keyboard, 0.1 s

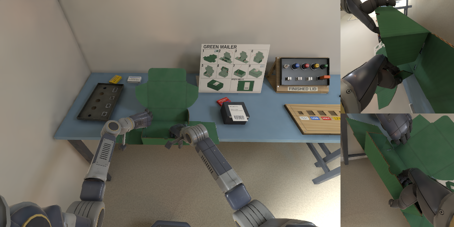R 29 687 416, -1 100 3, -46 -3 89, 61, tips 15 8 124, 21 84 125, 4 84 125, -13 85 122, -28 87 109. L -132 642 534, -2 52 85, -100 0 -3, 2, tips 15 -35 125, 21 -53 126, 3 -53 126, -12 -53 122, -27 -53 110. Base. Camera 1503, 0 75 66, 100 0 0

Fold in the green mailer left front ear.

R> z4 L> d4 f3 s6 k1 x2 thumb 1 -4 -1 index 0 2 0 middle 0 2 0
